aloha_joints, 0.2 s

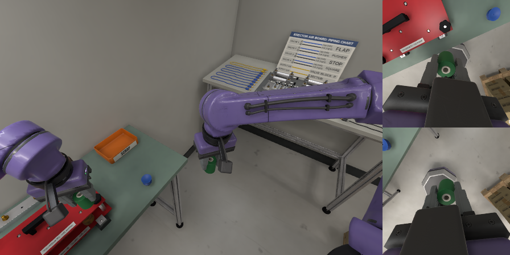R joints 142 49 52 127 -41 -88 90, 404 -168 223, 10 0 -100, 0 -100 0, 32. L joints 132 55 63 128 79 97 -141, 402 174 223, 10 0 -99, 3 -100 0, 33. Torso joints 787. Base. Head -17 43. Camera 129 -25 648, 70 -22 -68, -30 -96 0
[2.309, 0.952, 1.094, 2.230, 1.372, 1.691, -2.456, 0.35, 2.477, 0.855, 0.916, 2.212, -0.707, -1.540, 1.578, 0.34, 0.787, 0.000, 0.000, 0.000, -0.301, 0.752]

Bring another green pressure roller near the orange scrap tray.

[2.311, 0.954, 1.094, 2.235, 1.371, 1.693, -2.454, 0.00, 2.480, 0.857, 0.916, 2.216, -0.707, -1.541, 1.581, 0.24, 0.787, 0.009, 0.001, 0.125, -0.301, 0.752]
